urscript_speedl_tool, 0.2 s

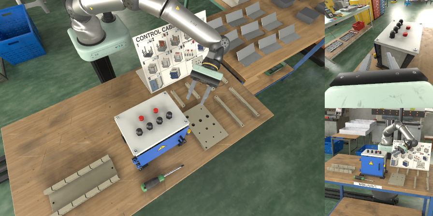R 135 517 318, -41 42 -81, -89 0 45, 45. Base. Camera 750, 2 88 47, 100 -2 0

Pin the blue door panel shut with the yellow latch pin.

speedl(in_tool([0.020, 0.012, -0.024, 0.00, 0.00, 0.00]), a=5)
rq_move(151)
set_base([0.000, 0.000, 0.00])
